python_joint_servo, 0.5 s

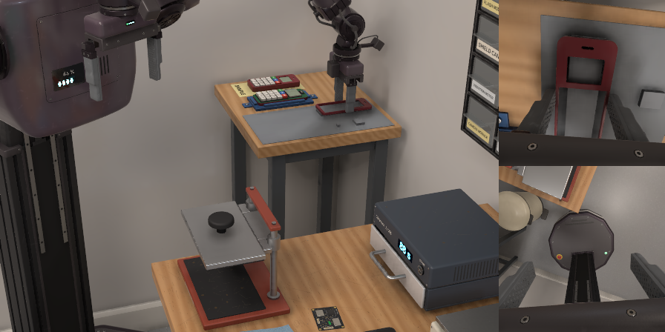R joints 162 22 -111 121 -57 60 -164, 306 -29 357, 0 0 -100, 0 -100 0, 110. L joints 137 62 113 70 29 37 2, 148 755 22, 0 0 -100, 89 -46 0, 59. Torso joints 695. Base. Camera 1346 -782 880, -62 62 -47, 71 70 -1
right.servo_j([2.824, 0.381, -1.931, 2.117, -0.994, 1.049, -2.864])
right.gripper.move(0.110)
left.servo_j([2.383, 1.090, 1.966, 1.223, 0.512, 0.652, 0.043])
left.gripper.move(0.059)
torso.move(0.695)
base.move(0.000, 0.000, 0.000)

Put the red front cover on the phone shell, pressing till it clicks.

left.servo_j([2.402, 1.069, 1.935, 1.240, 0.528, 0.657, 0.050])
left.gripper.move(0.053)
